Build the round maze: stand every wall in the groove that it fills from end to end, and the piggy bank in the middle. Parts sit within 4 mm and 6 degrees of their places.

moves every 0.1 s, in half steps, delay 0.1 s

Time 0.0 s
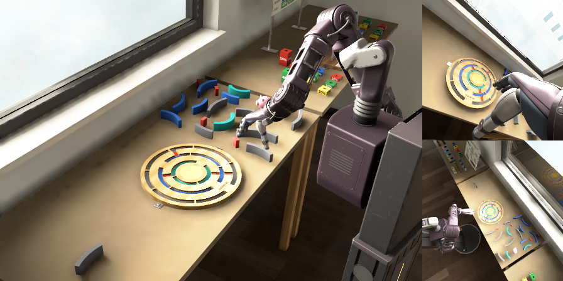C534 R539697544500600500430500571081t513490603i518589604m503590605r489590602l476588586e592617572

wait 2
Ri501500500r500491501l500498501
Rm501500500r500464495l502480506
Ri502500500m502500500r502447473l505455497
Rr502458456l506449473
Rr502481463l503469461
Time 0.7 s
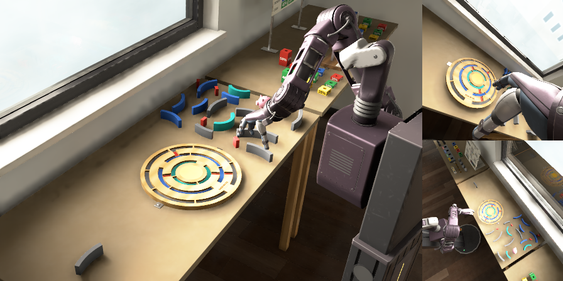C534 R539697544500600500430500571081t513490603i519589604m505590605r490542586l480552589e592617572

Rl502491469
Rl500500489
Rt500501500i500499500m500499500r500501496l501500496
R499502508t500512501i500485501m500488500e497506515
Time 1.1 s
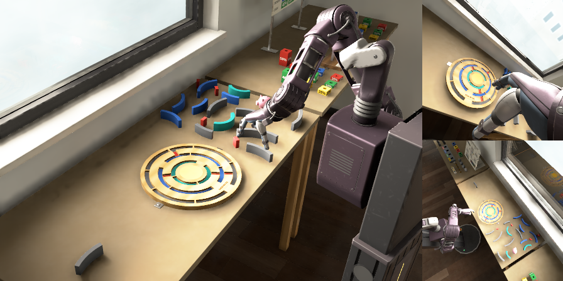C534 R539697544500600500430500571081t513489603i520589604m505590605r491533558l482532552e592617572

R497506525t500512501e495518538
R493514552t500514501i500488500m500488500e502518547
R489520578t500513500i500489500m500488500e514516553
R489522591t500513500i500488500m500488500
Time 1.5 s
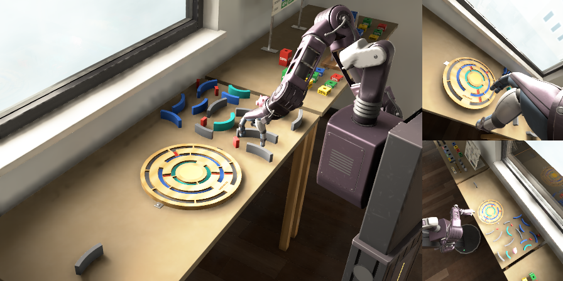C534 R538699551500600500430500571058t513504605i520573605m505576605r492534555l482532551e593620581

R490524598t500512500i500489500m500488500e520534576
R490526598t500504500i500495500m500495500
R488528600500502500500t500503500i500497500m500495500
R488530597t500503500m500496500
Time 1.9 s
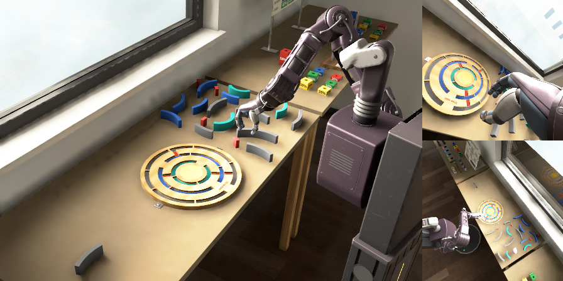C534 R536704572500600499430501571034t513516605i520561605m505564605r492534555l482532551e598628596

R485530597t500504499i500497499m500497499l500500499
R487532598503502500500t500500499i500499500m500499500
R488532597t500505499i500497499m500497499
R488534597501502502500t500499500i500501500m500500501e519536539
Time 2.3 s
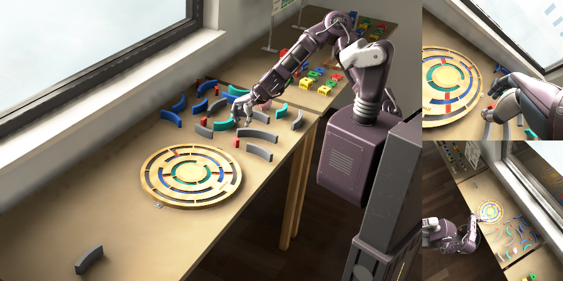C534 R533711593501600500431501572029t513518604i520559605m505560605r492534555l482532550e602636607

R487536598t500505500i500498500m500498500e520550543
R487538595501502502500t500499501i500502501m500501501e519560546
R487540595e519570546
R488540597500504500500i500501500m500501500e513568538
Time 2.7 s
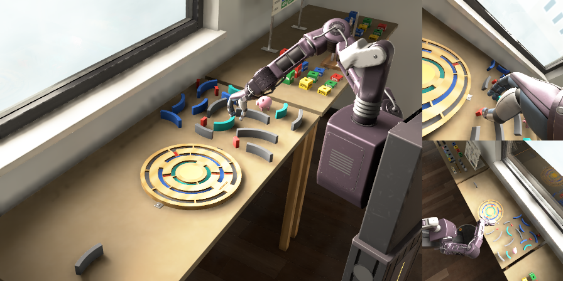C534 R530719614500600500431500573026t513520604i520559605m505559606r492534555l482532550e606648616

R488542597t500499500
R487544595503504500500e503562523
R487544595503504500500e498564520
R487546595501506502500
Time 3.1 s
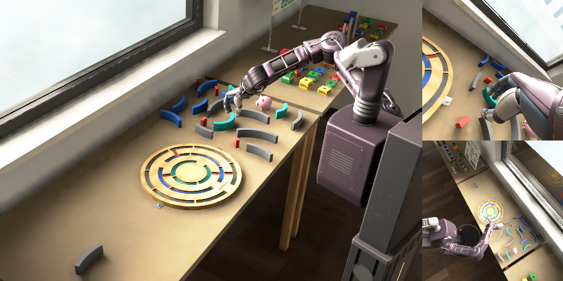C534 R528728635501600500433501575028t513519605i520559605m505560605r492534555l482532550e607661622

R489546594501508502500
R488558577501508502500
R489578553501508502500
R494586528
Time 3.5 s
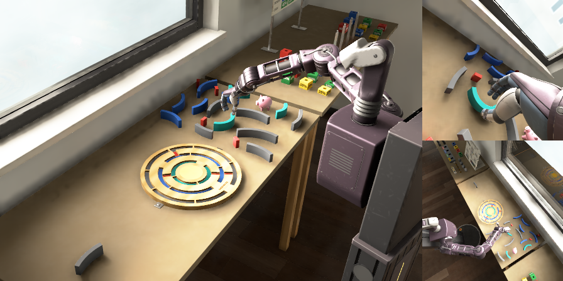C534 R526740653501600499437501578028t513519605i520559605m505560605r492534555l482532550e602673622

R496578508
R497568497
R498566494
R499548496
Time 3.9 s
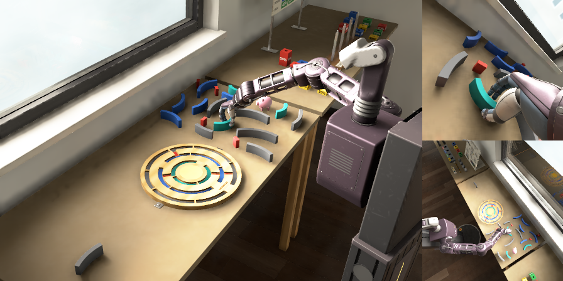C534 R526756656500600500438500579028t513519605i520559605m505560605r492534555l482532550e599683621

R499524496
Rr500500502
hold
Rr500500503
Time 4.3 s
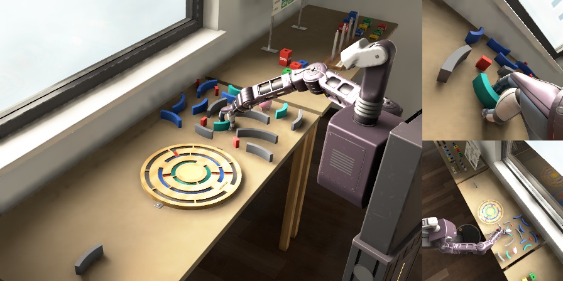C534 R526758656500600501438499579028t513519604i520559605m505560605r492534554l482532550e598684620

R501520494
R501512494e499496498
R501496494r500500503e499480498
R499474496r500499503e502466499
R499450496r500499502e503454500
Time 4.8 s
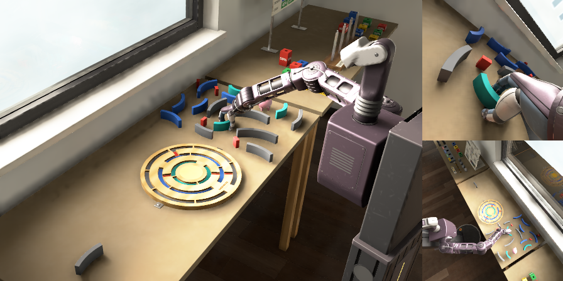C534 R526757656501600500438500579028t513519604i520559605m505560605r492534556l482532550e598680620

R500442497r500500499e503448500
R500444497e503448500
R500452497e500454500
R499460496e499458498
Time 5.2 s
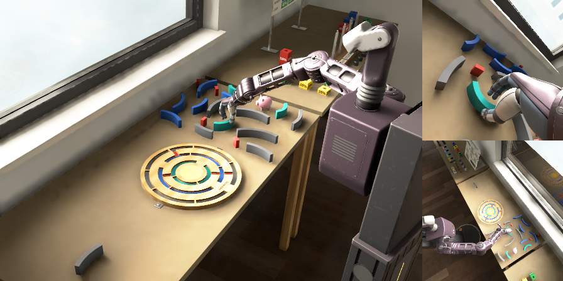C534 R526746656500600500438500579028t513519604i520559605m505560605r492534556l482532550e598670620

R500474497e496472498
R500488497
hold
hold
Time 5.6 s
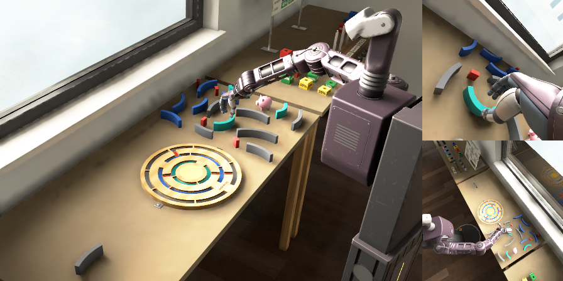C534 R526742656500600500438500579028t513519604i520559605m505560605r492534556l482532550e598666620

hold
hold
hold
R497500493495504504500
R492502483488510510500
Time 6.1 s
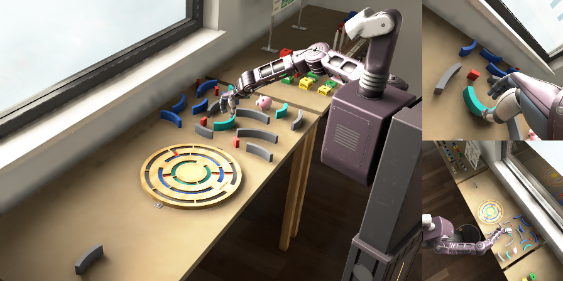C534 R526742656500600500439500579028t513519604i520559605m505560605r492534556l482532550e598666620

R486504473477518516500
R478504464465526523500e504506499
R471500454454534532500e501508502
R462494446443542538500e506508501
